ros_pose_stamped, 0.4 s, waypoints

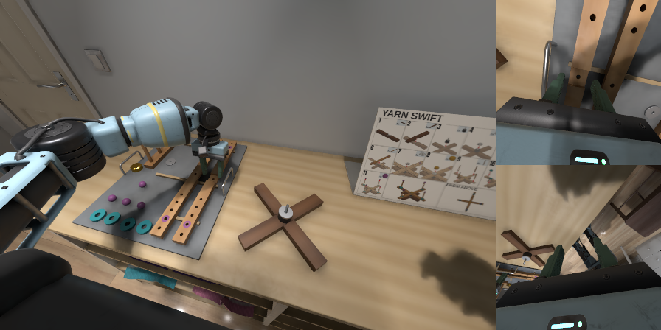R 390 -393 229, -22 24 -94, -72 -70 -1, 56. L 578 244 59, -17 0 -99, 1 100 0, 50. Base. Head 14 43. Camera 197 20 489, 71 17 -68, 24 -97 0
right_pose: {position: {x: 0.3898, y: -0.3932, z: 0.2292}, orientation: {x: -0.908, y: 0.384, z: 0.152, w: 0.068}}
right_gripper: {position: 0.0563}
left_pose: {position: {x: 0.5776, y: 0.2443, z: 0.0589}, orientation: {x: -0.006, y: -0.996, z: 0.001, w: 0.084}}
left_gripper: {position: 0.0499}
base: {forward: 0.0000, left: 0.0000, turn_left: 0.000}
head: {pan: 0.240, tilt: 0.748}

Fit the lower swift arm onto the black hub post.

right_pose: {position: {x: 0.3895, y: -0.3931, z: 0.2291}, orientation: {x: -0.908, y: 0.384, z: 0.152, w: 0.068}}
left_pose: {position: {x: 0.5731, y: 0.2440, z: 0.0349}, orientation: {x: -0.006, y: -0.996, z: 0.001, w: 0.084}}
base: {forward: 0.0000, left: -0.0002, turn_left: 0.000}
head: {pan: 0.237, tilt: 0.746}
